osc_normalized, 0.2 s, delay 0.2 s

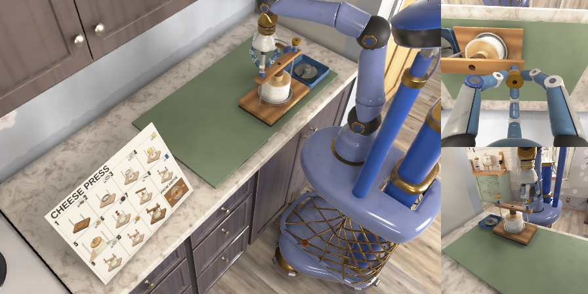R 436 103 261, -1 0 -100, 47 88 0, 25, tips 0 -20 146, 18 11 146, -17 10 146. Base. Camera -229 1039 1231, 43 -45 -78, -74 -68 -1

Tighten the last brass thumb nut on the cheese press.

[0.003, 0.004, -0.006, -0.002, 0.000, -0.699, 0.86, 0.000, 0.000, 0.000, 0.000, 0.000, 0.000, 0.000, 0.000, 0.000, 0.000, 0.000, 0.000]
